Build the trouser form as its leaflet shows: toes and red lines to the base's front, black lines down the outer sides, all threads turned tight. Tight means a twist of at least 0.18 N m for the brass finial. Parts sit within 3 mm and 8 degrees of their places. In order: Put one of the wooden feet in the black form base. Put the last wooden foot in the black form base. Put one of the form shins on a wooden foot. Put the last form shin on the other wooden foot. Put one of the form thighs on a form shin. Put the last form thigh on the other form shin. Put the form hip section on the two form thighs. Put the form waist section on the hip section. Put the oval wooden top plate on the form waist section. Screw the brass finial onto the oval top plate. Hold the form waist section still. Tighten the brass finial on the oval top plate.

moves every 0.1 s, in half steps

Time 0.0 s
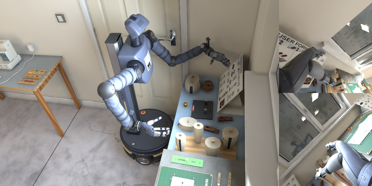C542 R493791493594509533534488407096t515488623i521606624m504606625r487607622l472604602e422717501 L603783613481509402402496519096t515512623i521394624m504394625r487393622l472396602e523820687

hold
B499500498
B498500491
B497500482
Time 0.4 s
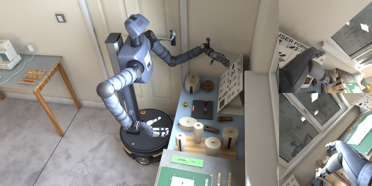C542 R491791492594510532533488406096t515488623i521606624m504606625r487607622l472604602e420717501 L603783611479509403402496520096t515512623i521394624m504394625r487393622l472396602e524820687

B495500472
R496500498 B492500463
L499498497 B490500455
L496498498 B489501448
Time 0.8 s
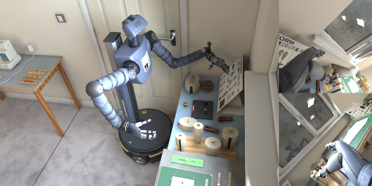C542 R471791489597509521522488403096t515488623i521606624m504606625r487607622l472604602e404717505 L596783594468509406405496531096t515512623i521394624m504394625r487393622l472396602e526820679

B488501441
B487501435
R497500501 B486501430
L498500499 B485501425
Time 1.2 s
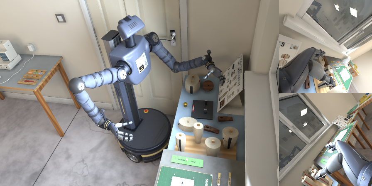C542 R438791489600510501502488401096t515488623i521606624m504606625r487607622l472604602e377717517 L581783567450509414413496550096t515512623i521394624m504394625r487393622l472396602e529820665

B483501421
B483501418
L500498500 B483501416
B483502416
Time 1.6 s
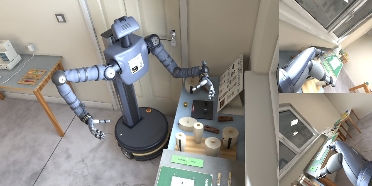C542 R398791498597509477478488403096t515488623i521606624m504606625r487607622l472604602e346717540 L555783539431510428428496569096t515512623i521394624m504394625r487393622l472396602e529820647

B482502416
B483501419
B484501422
B485501424
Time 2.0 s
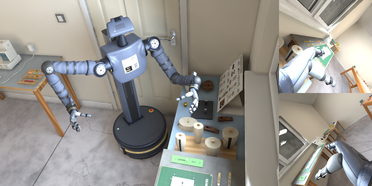C542 R361791517589509455456488411096t515488623i521606624m504606625r487607622l472604602e321717570 L524783519416510447446496584096t515512623i521394624m504394625r487393622l472396602e524820630

B485501428
B486501434
L501500503 B487501440
B489501447
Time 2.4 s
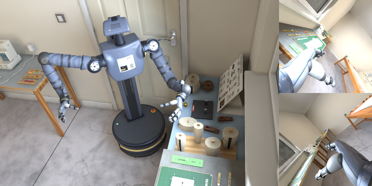C542 R336791537578509439440488421096t515488623i521606624m504606625r487607622l472604602e306717598 L496783508407510464463497593096t515512623i521394624m504394625r487393622l472396602e517820617

B491501455
R504500497 L504500500 B493501463
B494501471
B496501480
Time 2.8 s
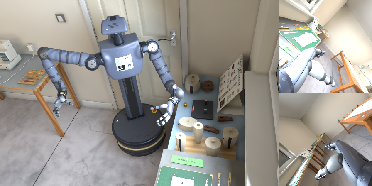C542 R325791550572509431432488428096t515488623i521606624m504606625r487607622l472604602e300717616 L481783505404510474473496596096t515512623i521394624m504394625r487393622l472396602e512820610

L502500501 B498500490
R504498497 B502500497
B512500500
L503502499 B526500500
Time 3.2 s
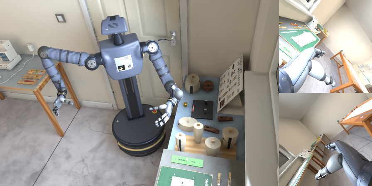C542 R325790548571509430431487428096t515488623i521606624m504606625r487607622l472604602e300717617 L481782503404509474474497596096t515512623i521394624m504394625r487393622l472396602e512820607

R501502494 B539500499
B549500498
B557500498
B562500498
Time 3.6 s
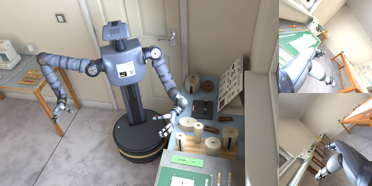C542 R329790526571509430431488428096t515488623i521606624m504606625r487607622l472604602e304717597 L485783481404510474474497596096t515512623i521394624m504394625r487393622l472396602e516820588

L501500498 B564500498
B563500499
B559500500
B551500500
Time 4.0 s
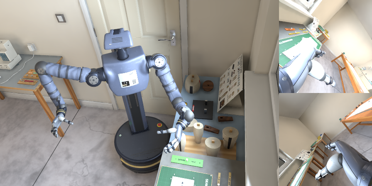C542 R334791501571510430431488428096t515488623i521606624m504606625r487607622l472604602e309717572 L490783454404510474474496596096t515512623i521394624m504394625r487393622l472396602e522820562

B540500500
B528500500
B515500500
B505500503
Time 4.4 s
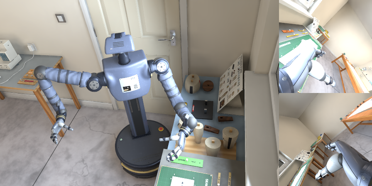C542 R336791491571510430431488429096t515488623i521606624m504606625r487607622l472604602e312717559 L492783444404510475474496597096t515512623i521394624m504394625r487393622l472396602e524820549

B500500512
B499500523
B499500534
R504500497 L505502498 B500500544
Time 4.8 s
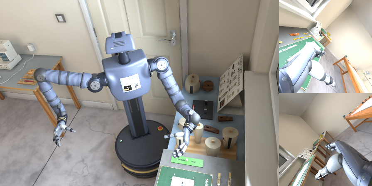C542 R344791485576509435436488424096t515488623i521606624m504606625r487607622l472604602e314717553 L502783449406510468467496594096t515512623i521394624m504394625r487393622l472396602e526820554

R504500497 B500500553
B500500560
L501500503 B500500566
B500500572
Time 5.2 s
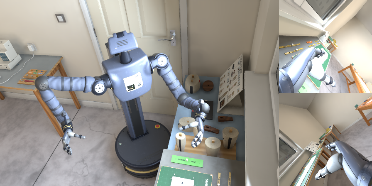C542 R365791469586509450451488414096t515488623i521606624m504606625r487607622l472604602e322717532 L527783463413510451451496587096t515512623i521394624m504394625r487393622l472396602e532820570

B500500577
L502500501 B500500580
B500500581
B499500581
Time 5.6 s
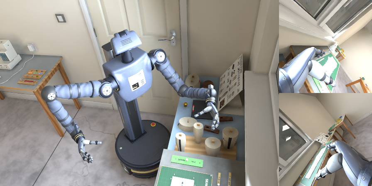C542 R396791455595509472473488405096t515488623i521606624m504606625r487607622l472604602e339717506 L555783488427510432432496573096t515512623i521394624m504394625r487393622l472396602e534820592

B499500580
B500500578
B500500574
B500500568
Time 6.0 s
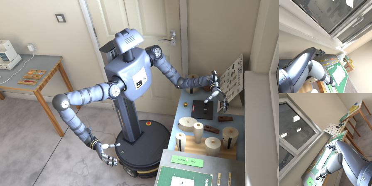C542 R428791449599510494495488401096t515488623i521606624m504606625r487607622l472604602e361717486 L576783517444510418417496556096t515512623i521394624m504394625r487393622l472396602e532820614

B500500561
B500500553
B500500544
L499500497 B500500535
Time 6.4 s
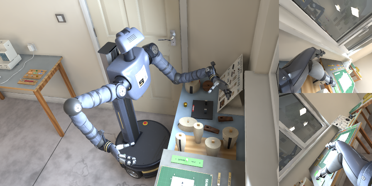C542 R449791449599509509510488401096t515488623i521606624m504606625r487607622l472604602e379717475 L585783538457509410410496543096t515512623i521394624m504394625r487393622l472396602e527820629

R498500499 B500500524
B500500514
R496500500 L497498496
hold
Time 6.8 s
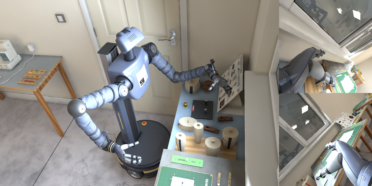C542 R454791449599509512513488402096t515488623i521606624m504606625r487607622l472604602e385717472 L587783543460509409408496540096t515512623i521394624m504394625r487393622l472396602e525820633

hold
hold
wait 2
Li501500500r500507501l500501500
Li502500500m501500500r500533498l502518507
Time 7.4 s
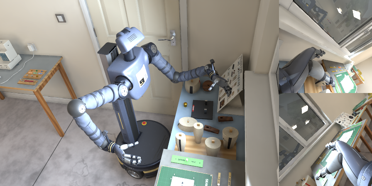C542 R454791449599509512513488402096t515488623i521606624m504606625r487607622l472604602e385717472 L587783543460509409408496540096t515512623i522395624m504394625r487399622l472398603e525820632

Lm502500500r502561474l505549500
Lr502553453l507561474
Li501500500r504527453l505541452
Ll503513463
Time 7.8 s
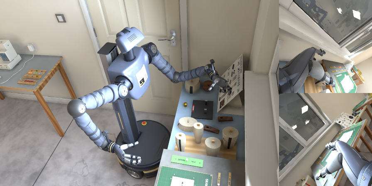C542 R454791449599509512513488402096t515488623i521606624m504606625r487607622l472604602e385717472 L587783543460509409408496540096t515512623i523395624m506394625r490460573l479463569e525820632

Lr500501492l500500483
Lr500500498l500499496
R504500496 L504496500502496501500t500493501i500511501m500507500r500499497l500499497
R513500484 L513486500505492503500t500488501i500515501m500512500r500499497
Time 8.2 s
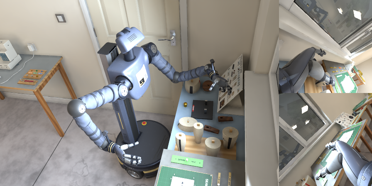C542 R454791449599509512513488402096t515488623i521606624m504606625r487607622l472604602e385717472 L588782543462510408408496538092t515508624i524402626m506398625r490460567l478461560e525820632

R527502464 L521476497511482505500t500487501i500513500m500512500
R542502438 L531466496519468512500t500488500i500511500m500512500
R547504429 L536462496524456514500t500488500i500505500m500512500
R534506437 L537462494529450517500t500495500i500505500m500505500e538468470
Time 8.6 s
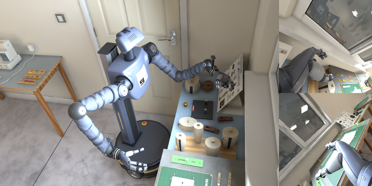C542 R463791436599509513514488402096t515488623i521606624m504606625r487607622l472604602e385721470 L595776542484522404402484513062t515492624i524415625m506414625r490460566l478461560e530816630

R505510478 L533470492531446518500t500495500i500503500m500505500e546458467
R468512542 L530474495531442518500t500492500i500505500m500504500r500500499e553446466
R457522595 L530484497531442518500t500499500i500501500m500502500e552438464
R480534615 L532496498532442521500t500501500e552432459
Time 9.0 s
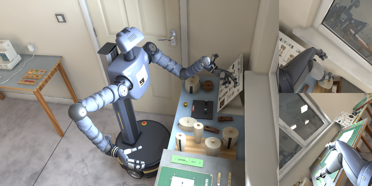C542 R457795447599510512513488402096t515488623i521606624m504606625r487607622l472604602e386722470 L603772541518543412409473468055t515488624i524419625m506418625r490460566l478461560e540806623

R518552612 L530526499532442521500t500502500e544438466
R548564600 L522572500531444518500e528458480
R569566589 L509606505529448517500e512478490
R582564577 L491622509528454516500e496498487
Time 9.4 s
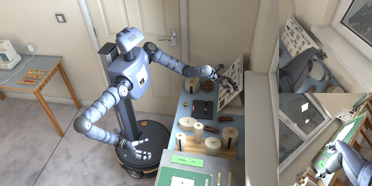C542 R469808467599509512513488402096t515488623i521606624m504606625r487607622l472604602e388739463 L607789542542565436434474430056t515489624i524418625m506417625r490460566l478461560e547797618

R575540542 L479624510524458514500e481516475
R548494480 L476626508522462513500e472528470
R516454428 L475626510521464513500e467530468
R485432405 L472624515521464513500e464528464
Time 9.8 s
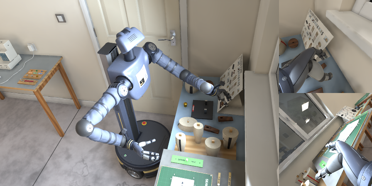C542 R477806461599509512513488402096t515488623i521606624m504606625r487607622l472604602e389745461 L603817545550577461459482411056t515489624i524418625m506417625r490460566l478461560e541801612

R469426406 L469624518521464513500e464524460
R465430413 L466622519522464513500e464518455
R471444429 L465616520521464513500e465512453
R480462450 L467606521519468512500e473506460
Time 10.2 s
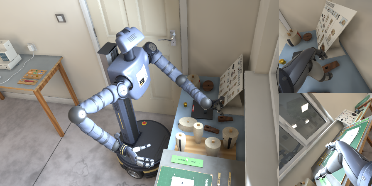C542 R470792444599510512513488402096t515488623i521606624m504606625r487607622l472604602e384727469 L596842551550586487485494401056t515489624i524418625m506417625r490460566l478461560e534805603

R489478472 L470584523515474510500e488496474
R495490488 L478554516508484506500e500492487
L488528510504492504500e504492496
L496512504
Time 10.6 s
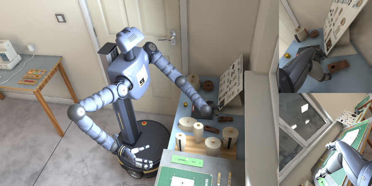C542 R469791442599510512513488402096t515488623i521606624m504606625r487607622l472604602e383724470 L592853554547588498496500400056t515489624i524418625m506417625r490460566l478461560e532805600

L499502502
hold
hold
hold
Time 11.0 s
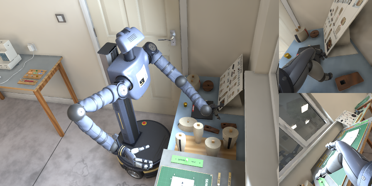C542 R469791442599509512513488402096t515488623i521606624m504606625r487607622l472604602e383724470 L592853554547588498496500400056t515489624i524418625m506417625r490460566l478461560e532805600

L500500500
R502500501
hold
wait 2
L501498498499510502500
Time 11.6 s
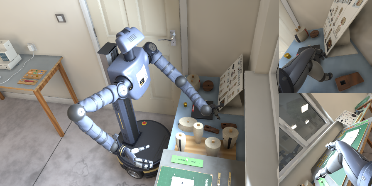C542 R469791442599509512513488402096t515488623i521606624m504606625r487607622l472604602e383724470 L592853554546589497495500400056t515489624i524418625m506417625r490460566l478461560e532805600

L503498495500522504500
L505498494501532507500
L506498492503540508500
L508496488504552511500
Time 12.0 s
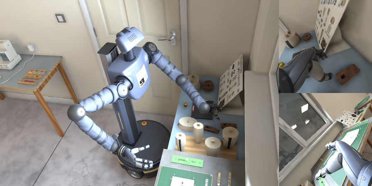C542 R469791442599509512513488402096t515488623i521606624m504606625r487607622l472604602e383724470 L592853552540591487470500405056t515489624i524418625m506417625r490460566l478461560e534806606

L511494488504560511500
L511494488505564512500e528494556
L509496487508566511500e528488555
L509496487509566509500e526486551
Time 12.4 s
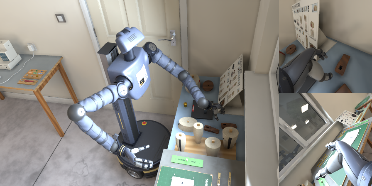C542 R470791442599509512513488402096t515488623i521606624m504606625r487607622l472604602e383724470 L594852549523595477429500429056t515489624i524418625m506417625r490460566l478461560e539806617

L509496487509566509500
L510496489512566508500
L510496489513566506500
L508496488512566504500
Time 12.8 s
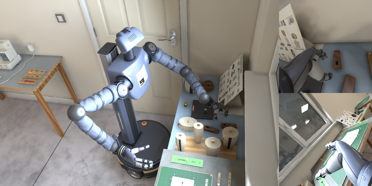C542 R469791442599509512513488402096t515488623i521606624m504606625r487607622l472604602e383724470 L595851546507597478404500471056t515489624i524418625m506417625r490460566l478461560e544802626

L506496487512566504500e523474534
L505498489513566502500e523472530
L507498490513566500500e521472524
L505498489513566497500e517474520
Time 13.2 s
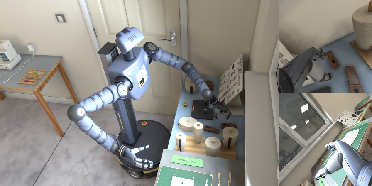C542 R469791442599509512513488402096t515488623i521606624m504606625r487607622l472604602e383724470 L596851544498599487402500519056t515489624i524418625m506417625r490460566l478461560e548797632

L505498489513566497500e515474514
L505498491512566495500e517472511
L503500490513566493500
L503498490511566492500
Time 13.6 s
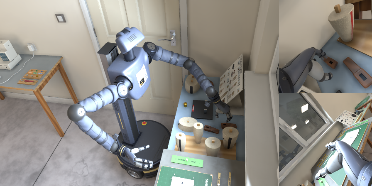C542 R469791442599509512513488402096t515488623i521606624m504606625r487607622l472604602e383724470 L597851542498600498422500563056t515489624i524418625m506417625r490460566l478461560e552791634

L503498490509566491500
L502500492508566488500
L502500492506566487500
L501500494506566487500
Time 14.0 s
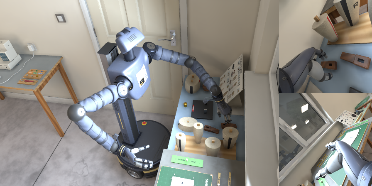C542 R469791442599509512513488402096t515488623i521606624m504606625r487607622l472604602e383724470 L597851540507600503460500592056t515489624i524418625m506417625r490460566l478461560e554787633

L501502494504566488500
L501504494502560487500
L502504492501552489500
L501504494500538491500
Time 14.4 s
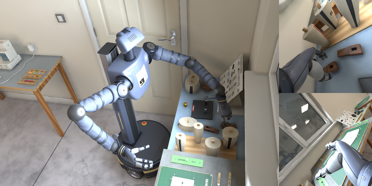C542 R470791442599509512513488402096t515488623i521606624m504606625r487607622l472604602e383724470 L598851538515599500500500600056t515489624i524418625m506417625r490460566l478461560e554786630

L500504496500524496500
L499504497499512497500
hold
L501500503500500500500
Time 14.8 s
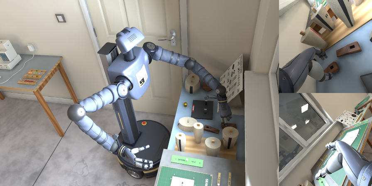C542 R469791442599509512513488402096t515488623i521606624m504606625r487607622l472604602e383724470 L598852538517598498508501600056t515489624i524418625m506417625r490460566l478461560e554787628

hold
L502502501
L503508499
L503518499
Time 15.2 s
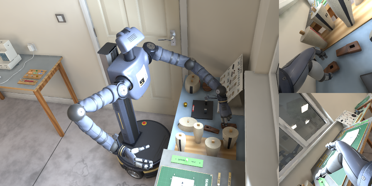C542 R469791442599509512513488402096t515488623i521606624m504606625r487607622l472604602e383724470 L598853538517599498508501600056t515489624i524418625m506417625r490460566l478461560e553787627

L504532500502500501500
L506544501
L507546499
L507540499t500496500i500504500m500504500
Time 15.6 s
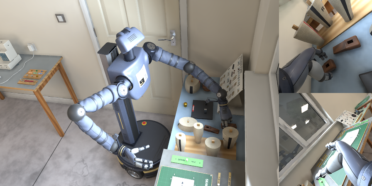C542 R470791442599510512513488402096t515488623i521606624m504606625r487607622l472604602e383724470 L600862538516599499508500600056t515488624i524418625m506417625r490460566l478461560e551791623

L504528500t500488500i500512500m500512500
L504518500t500488500i500512500m500512500
L502510501t500493500i500507500
L500504500t501488498i499505499m500505498l501500499
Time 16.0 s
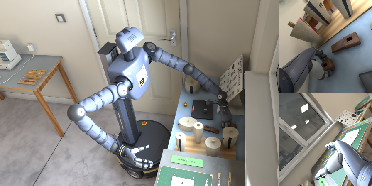C542 R469791442599509512513488402096t515488623i521606624m504606625r487607622l472604602e383724470 L600865538517599499508500600037t515480625i524428626m506428626r490460566l478461560e549793620

Lt503470490i498513496m500512495r500500497l501500497
Lt505456481i498521493m500520491
Lt505457481i498522493r500500497l500500497
Lt505456480i498525492m499523491r500500497
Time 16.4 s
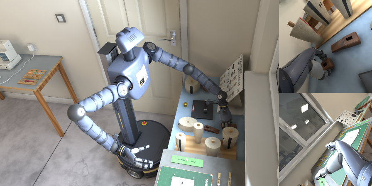C542 R469791442599509512513488402096t515488623i521606624m504606625r487607622l472604602e383724470 L600865538517599499508500600033t515477624i524429625m507428625r490460562l479461556e549793620

L500498500l501499498
L500486500t504459482i497523493m499522492r500500497l501499498
L500468500t504463485i497520494m499520493l500499498e513480518
L496438503t503467488i497518495m499517494r500499497l500500498
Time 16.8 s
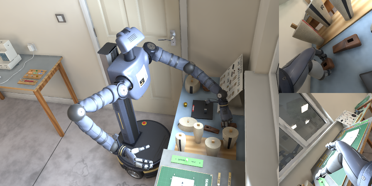C542 R470791442599509512513488402096t515488623i521606624m504606625r487607622l472604602e383724470 L600861538517599499508500600034t515477624i524429625m507428625r490460559l479459553e551791622

L489412508500498500500t503472491i498516496m498515495l500500498
L476396517500486500500t503474492i498514496m499514495l500499498
R501500503 L464392527500472500500t503475493i498514497m499514496r499499499
L452392532499462502500
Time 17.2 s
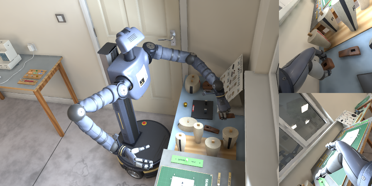C542 R470791442599509512513488402096t515488623i521606624m504606625r487607622l472604602e383724470 L595839542517598501494500600034t516478624i524429625m506428625r490459557l478459551e556782636

L443394534499456502500t503470490i498516496m499515495r500499499
L436396537501452503500
L432398542501450503500t503468489m500515494r500499499e503460551
L429404547500446500500t503466488i498518495m500516494e503462535
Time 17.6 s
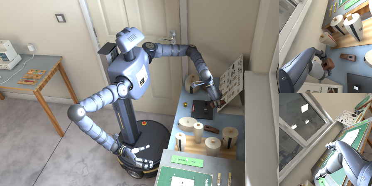C542 R470791442599509512513488402096t515488623i521606624m504606625r487607622l472604602e383724470 L581817551516599506460500592034t516478624i524429625m507429625r490458556l478458551e558773650

L432414551502440501500
L448444545502434501500
L469480534502432501500
R501500498 L487508521501432503500
